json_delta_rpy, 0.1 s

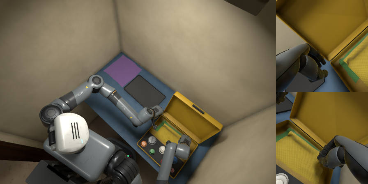R 375 -433 121, -11 1 -99, 98 -16 -11, 0, tips 16 46 122, 24 52 125, 6 49 123, -14 42 56. L 459 -215 143, 0 0 -100, -93 36 0, 16, tips 17 -31 123, 25 -63 125, 6 -63 124, -13 -40 67. Camera 102 -263 1261, 37 21 -91, 50 -87 0

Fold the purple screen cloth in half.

{"right": {"position": {"x": 2.9, "y": 3.5, "z": 3.7}, "rotation": {"roll": 0.2, "pitch": -0.7, "yaw": 0.2}}}
